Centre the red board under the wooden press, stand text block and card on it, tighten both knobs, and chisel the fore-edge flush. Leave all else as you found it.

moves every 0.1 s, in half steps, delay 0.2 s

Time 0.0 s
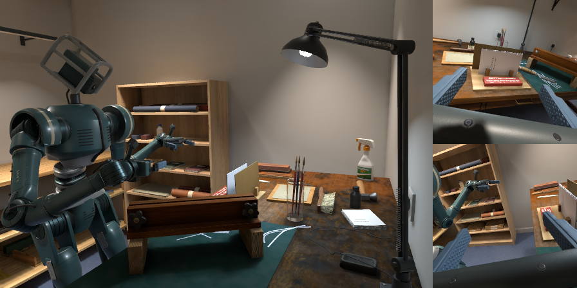C509 R438557508525508597597502475110e356583456 L456562640568507427427499432110e361595648

hold
B501501500
B503505501
B507510503
B510515504
B513519505
B516523506
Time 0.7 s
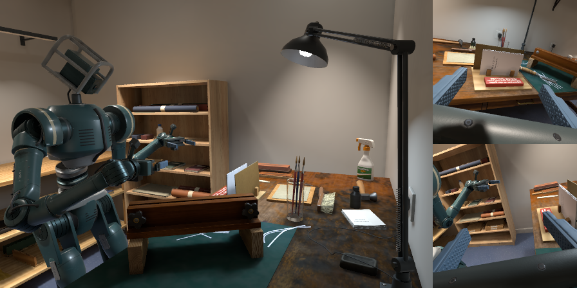C509 R441557511524507597597502475110e361583458 L459562642569507428428499431110e365595651

B518527507
B520531507
B522533508
B524535509
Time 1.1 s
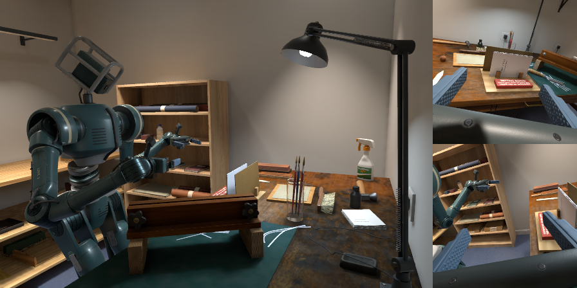C509 R453557520523507597597502477110e374583467 L468562652570507429429499430110e374595660

B525536509
B525536509
B524536509
B524536509
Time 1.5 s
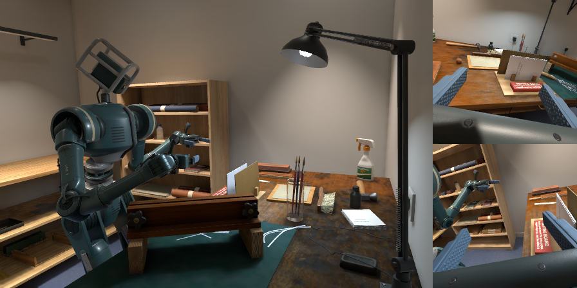C509 R472557536520508598598502480110e393583478 L483562668572507431431499428110e388595671

B523535508
B522533508
B520530508
B518527507
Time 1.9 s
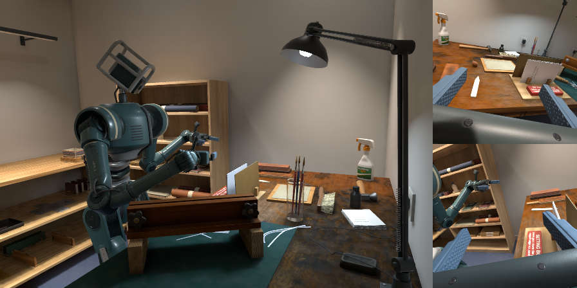C509 R488557550517508598598502483110e410583490 L495562682574507433433498426110e400595683

B516523506
B513519505
B510515504
B507510502
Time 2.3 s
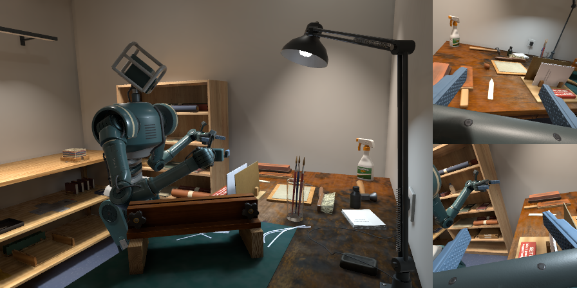C509 R498557559515508599599502485110e422583499 L503562691575507434434498425110e408595691

B504505501
hold
hold
hold
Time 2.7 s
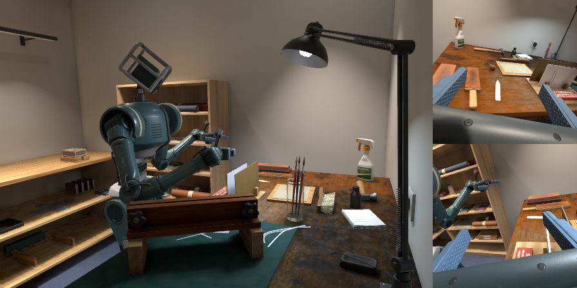C509 R502557562515508599599502485110e425583501 L506562695575507435435499424110e411595694

hold
hold
R492510498489506503472
R483520498477512506500
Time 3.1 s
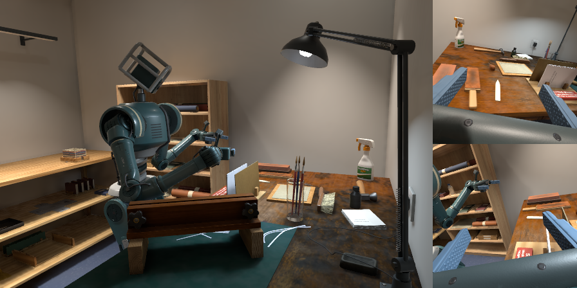C509 R501557562515508599599502485110e425583501 L506562695575507435435499424110e410595694

R477526497470514507500
R477528497469514509500
R478530495468516510500
R476530494468516510500
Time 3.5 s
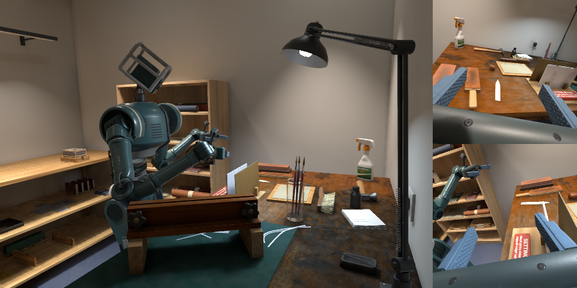C509 R497562562523529593597503475082e419579494 L506562695575507435435499424110e410595694

R474532494466516510500
R474540494466516510500
R479560494470514510500
R480578494473512509500
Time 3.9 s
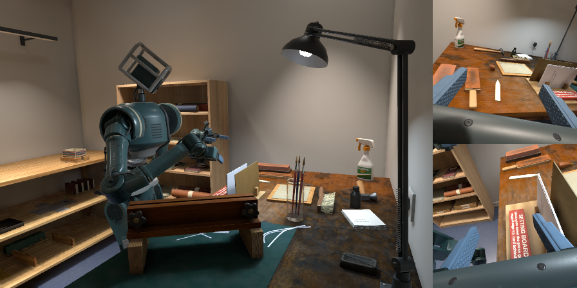C509 R492570560531553579592502462082e413572487 L506562695575507435435499424110e410595694

R487576495482508504500
R494562499
R498536499
R500512500499500502500
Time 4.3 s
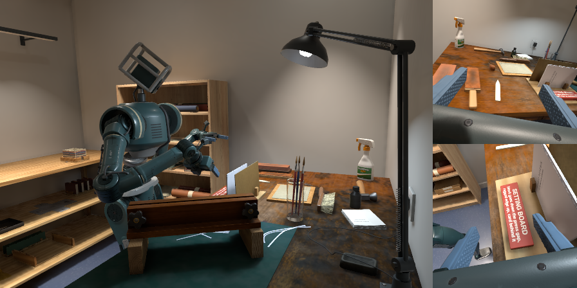C509 R489585560534564569590500456082e408572487 L506562695575507435435499424110e410595694

hold
hold
R513516514
R526536529
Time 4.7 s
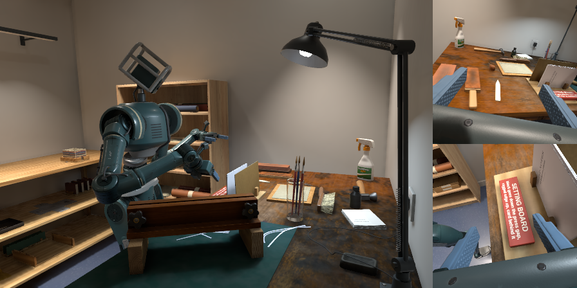C509 R489587560533564569590500456082e407573487 L506562695575507435435499424110e410595694

R538554544
R543564551
R542568555
R535568554
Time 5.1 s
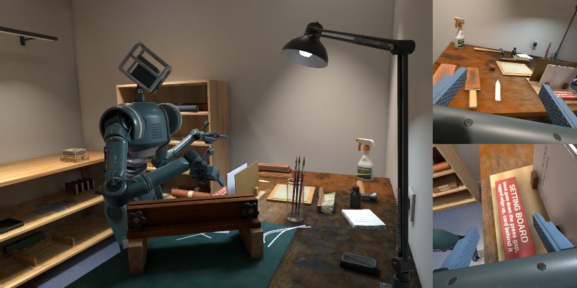C509 R497600570533564569590501456082e415580495 L506562695575507435435499424110e410595694

R525556544
R516538531
R509520513
R503506504
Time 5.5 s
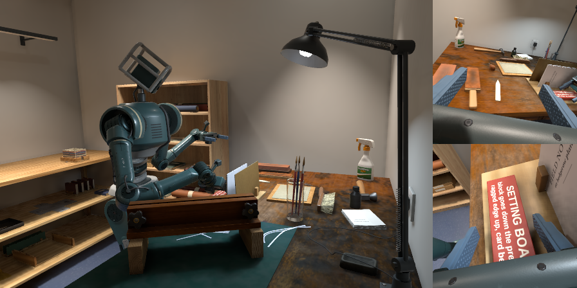C509 R502610578533564569590500456082e420587503 L506562695575507435435499424110e410595694

hold
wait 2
R500500500500500500460
R500500500500500500460
R500500500500500500460
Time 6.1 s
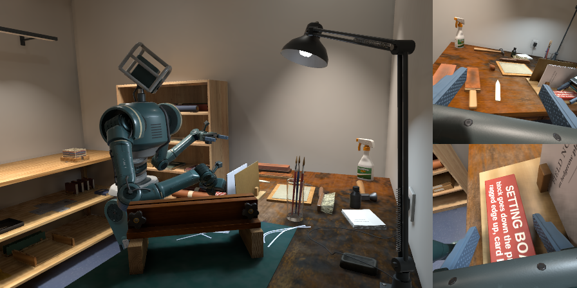C509 R502611579533564569590500456078e420587504 L506562695575507435435499424110e410595694

R500500500500500500460
R498500499500500500460
R498500499500500500490
R500500500500500500490
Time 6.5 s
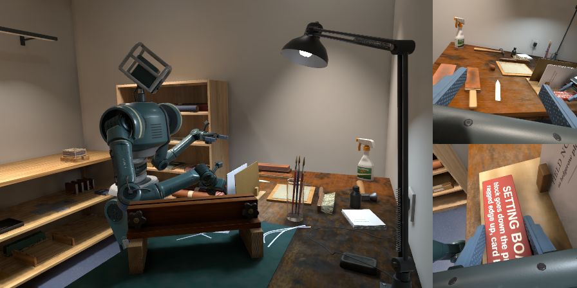C509 R502611579533564569590500456056e420587504 L506562695575507435435499424110e410595694

R500500500500500500490
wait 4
R492476503e498500499
R482450500
R472430484
R463420463
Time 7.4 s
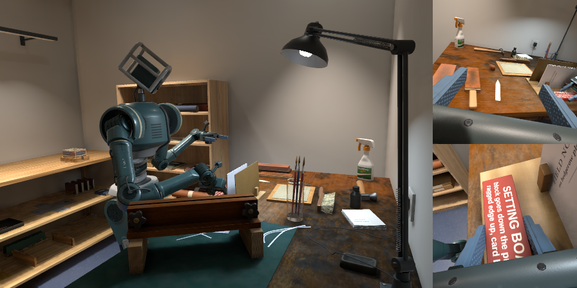C509 R501608579533564569590500456056e419586503 L506562695575507435435499424110e410595694

R458420450
R460422446
R467422441500504500500
R478422437500510500500
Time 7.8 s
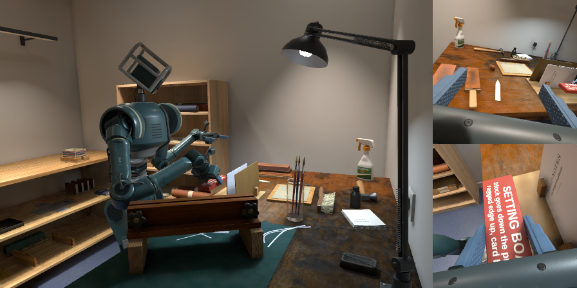C509 R493591570534565569590500456056e414578492 L506562695575507435435499424110e410595694

R491422435503518499500
R505422433503524499500
R519426431500528500500
R530430432500532500500
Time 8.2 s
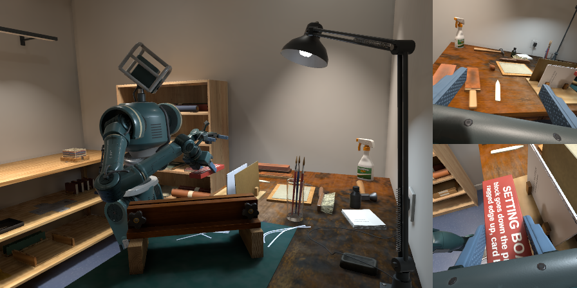C509 R489574556541564565585500447056e408567483 L506562695575507435435499424110e410595694

R536434433500536500500
R539438437500536500500
R539440437500536500500
R539440437500534500500
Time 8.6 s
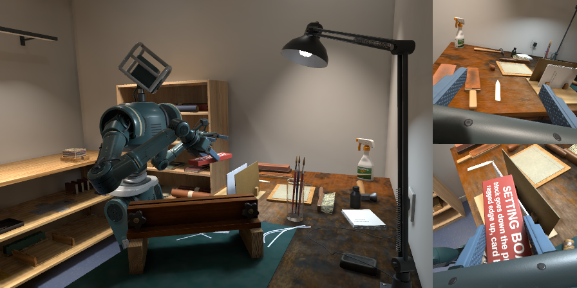C509 R497557540557564551566500425056e410560479 L506562695575507435435499424110e410595694

R539440437500534500500
R536442438500536500500
R536442438500536500500
R535442439501534498500
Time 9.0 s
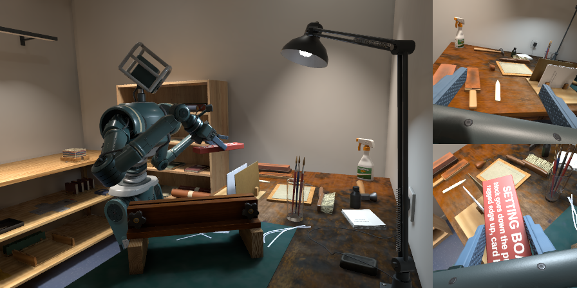C509 R505546527567565536547500412056e416553478 L506562695575507435435499424110e410595694

R528452449501528498500
R519464463500520500500
R510480480500512500500
hold
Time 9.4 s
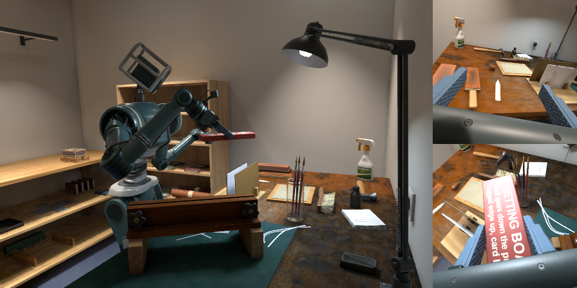C509 R512534515574564520525501403056e422548478 L506562695575507435435499424110e410595694

hold
hold
hold
B499498500
B499496501
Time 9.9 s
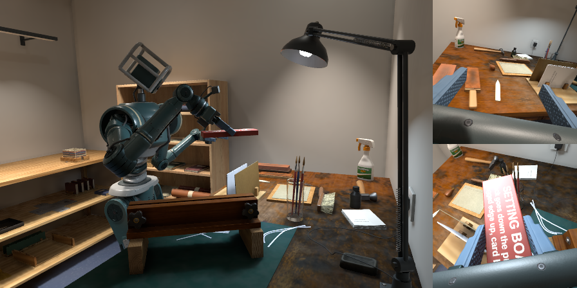C509 R513533514575564517522501402056e423548478 L506562695575507435435499424110e410595694

B498493502
B498491504
B497488504
B496486505
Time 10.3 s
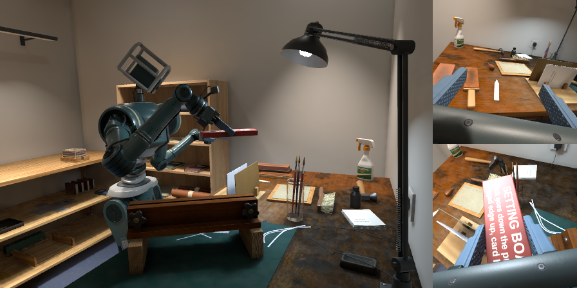C509 R512533512575564517522501403056e422548476 L504562693576507435435499424110e408595691

B495483506
B495480507
B495478507
B494476508
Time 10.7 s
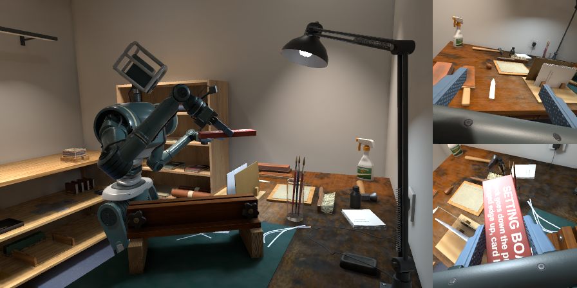C509 R509533507574564519524501403056e421548470 L498562687577507437437499423110e403595685

B493474509
B493472510
B492470510
B492469510
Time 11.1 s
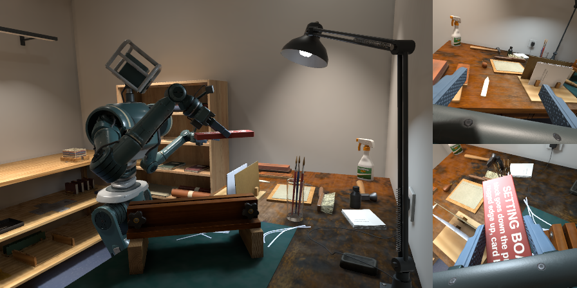C509 R507533500574564521527501404056e419548460 L490562681579507439439499421110e395595674

B492467511
B491465512
B490464512
B490464512
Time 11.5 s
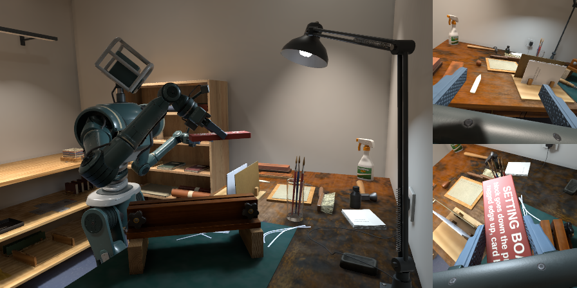C509 R502533489573564524530501405056e416548447 L479562669581507442442499419110e386595661

B491463513
B491461513
B490461513
B490461513
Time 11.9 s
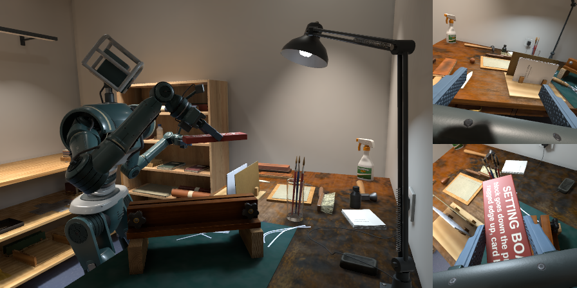C509 R499533478572564526534501406056e414548433 L469562657583507445445499417110e375595645

B490461514
B490460514
B490460513
B490461513
